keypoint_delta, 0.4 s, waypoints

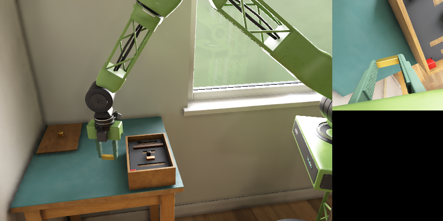R -211 594 805, 0 100 0, 99 0 -11, 45. Base. Camera 681, 0 45 89, 100 0 0

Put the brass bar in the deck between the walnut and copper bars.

R604478556511499483491499514 B500500500
